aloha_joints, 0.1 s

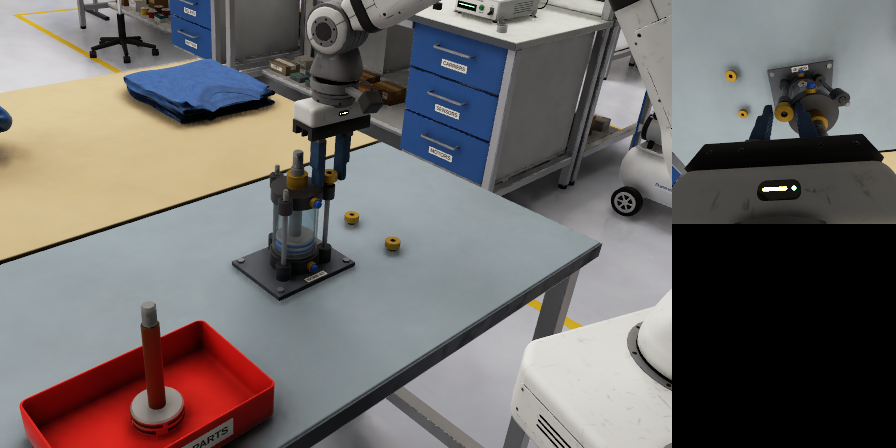R joints -35 28 96 0 56 -160, 511 314 164, 0 0 -100, -26 97 0, 32. Torso joints 480. Camera -327 716 611, 77 -39 -50, -41 -91 7
[-0.609, 0.496, 1.673, 0.000, 0.978, -2.793, 0.29, 0.480]

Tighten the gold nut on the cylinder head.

[-0.610, 0.496, 1.673, 0.000, 0.978, -2.921, 0.00, 0.480]
